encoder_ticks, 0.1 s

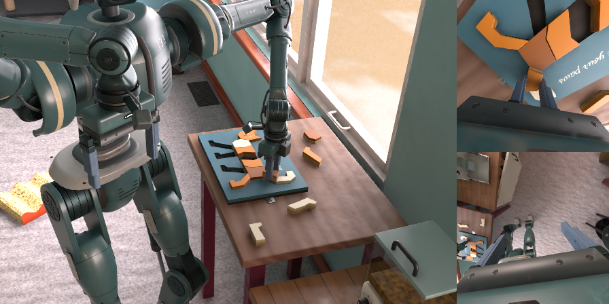R joints -20 137 39 106 -45 87 -141, 386 -250 494, 0 0 -100, 0 -100 0, 110. L joints 37 92 -94 123 -129 44 -122, 200 400 49, 0 0 -100, -17 98 0, 25. Torso joints 454. Base. Camera 1052 -715 1070, -56 61 -56, 72 69 3
1823,3611,2492,3256,1534,3032,448,110,2467,3095,980,3450,582,2547,662,25,454,0,0,2048

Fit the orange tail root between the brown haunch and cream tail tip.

1823,3611,2492,3256,1534,3032,448,110,2462,3086,976,3443,573,2543,669,21,454,0,0,2048
